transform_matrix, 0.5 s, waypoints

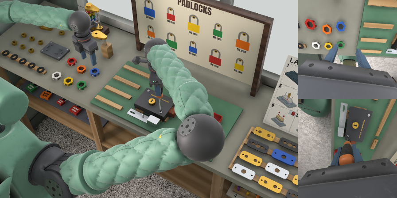R 564 -296 196, 0 0 -100, 92 39 0, 29. L 593 86 153, 0 0 -100, -16 -99 0, 56. Camera -283 -877 1361, 52 39 -76, 54 -84 -6
right matrix: -0.390 0.921 0.001 0.564 0.921 0.390 -0.005 -0.296 -0.005 -0.001 -1.000 0.196; gripper: 0.029
left matrix: 0.987 -0.163 -0.004 0.593 -0.163 -0.987 0.001 0.086 -0.004 -0.001 -1.000 0.153; gripper: 0.056

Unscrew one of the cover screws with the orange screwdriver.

right matrix: -0.995 0.104 -0.002 0.565 0.104 0.995 0.001 -0.298 0.002 0.001 -1.000 0.194; gripper: 0.001
left matrix: 0.987 -0.163 -0.004 0.592 -0.163 -0.987 0.001 0.086 -0.004 -0.001 -1.000 0.153
